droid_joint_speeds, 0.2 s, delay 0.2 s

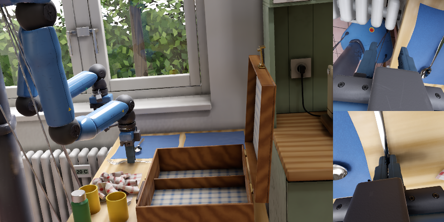R joints -44 -1 96 0 -95 66, 333 27 17, 0 0 -100, -38 -92 0, 7. L joints 22 -22 130 0 -108 46, 276 295 102, 0 0 -100, 93 -38 0, 42. Torso joints 770. Base. Camera 104 -1522 659, 23 93 -28, 96 -27 -10

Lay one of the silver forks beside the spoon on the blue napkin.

[-0.01, 0.02, 0.21, 0.00, -0.23, -0.01, 0.99, 0.00, 0.00, 0.00, 0.00, 0.00, 0.00, 0.55, 0.000, 0.000, 0.000, 0.00]
